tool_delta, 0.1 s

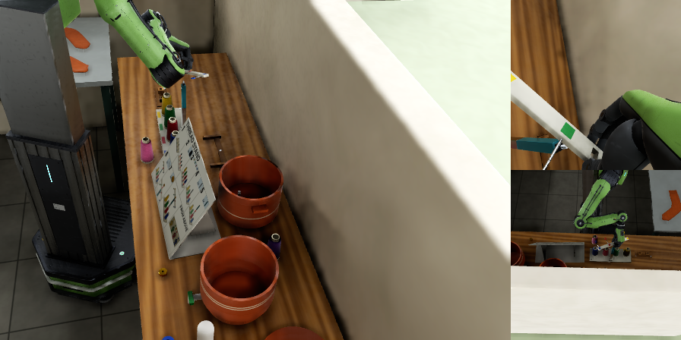R -192 987 1582, 28 85 -44, 72 12 69, 16, tips 16 32 124, 24 62 125, 7 63 125, -10 42 56. Camera 1316, 6 69 72, 100 -9 0

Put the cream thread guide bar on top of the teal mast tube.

R503501500501510515485t505536482i497481492m499481490r499501500
